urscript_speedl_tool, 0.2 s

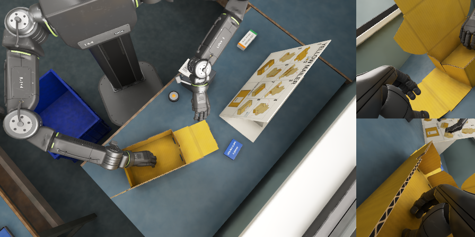R -129 1029 90, 10 97 -23, 95 -2 32, 27, tips 13 20 104, 18 59 105, 4 59 106, -10 60 102, -23 61 92. L 75 926 275, -8 98 -16, -22 14 97, 28, tips 12 -19 105, 17 -60 105, 3 -60 106, -10 -60 102, -24 -62 92. Base. Camera 1045, 1 96 26, 100 -1 0

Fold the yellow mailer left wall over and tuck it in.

speedl(in_tool([0.000, 0.000, 0.000, 0.00, 0.00, 0.00]), a=5) # right
rq_move(158) # right
set_thumb([0.000, 0.000, 0.000]) # right
set_index([0.000, 0.000, 0.000]) # right
set_middle([0.000, 0.000, 0.000]) # right
set_ring([0.000, 0.000, 0.000]) # right
set_little([0.000, 0.000, 0.000]) # right
speedl(in_tool([-0.062, 0.013, 0.010, -0.19, 0.29, -0.63]), a=5) # left
rq_move(166) # left
set_thumb([0.000, 0.000, 0.000]) # left
set_index([0.000, 0.000, 0.000]) # left
set_middle([0.000, 0.000, 0.000]) # left
set_ring([0.000, 0.000, 0.000]) # left
set_little([0.000, 0.000, 0.000]) # left
set_base([0.000, 0.000, 0.00])
